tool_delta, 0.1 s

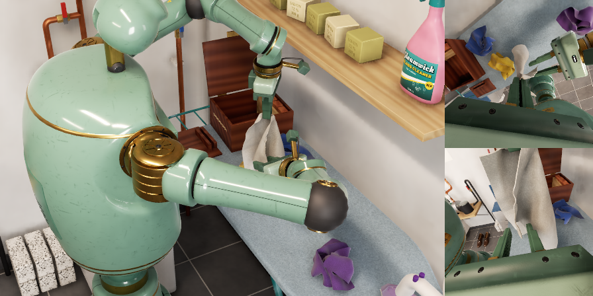R 97 970 1301, -45 41 80, 87 0 49, 32. L 104 849 1349, 2 100 7, -26 8 -96, 2. Base. Camera 2016, -1 58 82, 100 1 0

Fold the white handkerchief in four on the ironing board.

R500500500500500500468 L500500500500500500501 B500500500
